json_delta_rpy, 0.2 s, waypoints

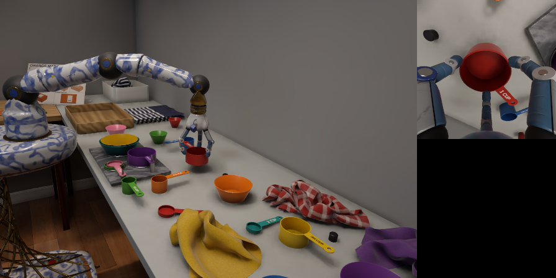R 612 -329 85, 0 1 -100, -35 94 1, 85, tips 0 -53 147, 43 24 147, -43 24 147. Base. Camera 74 -1265 503, 50 80 -33, 85 -52 4

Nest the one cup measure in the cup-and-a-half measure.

{"arm": {"position": {"x": -27.6, "y": 21.1, "z": 45.5}, "rotation": {"roll": -0.4, "pitch": 0.6, "yaw": -28.1}, "grip": 0.50, "thumb": {"thumb_x": 0.0, "thumb_y": 7.7, "thumb_z": -0.3}, "index": {"index_x": -12.3, "index_y": -6.6, "index_z": -1.6}, "middle": {"middle_x": 12.6, "middle_y": -6.2, "middle_z": -1.9}}, "base": {"forward": -0.1, "left": 0.1, "turn_left": 0.0}}
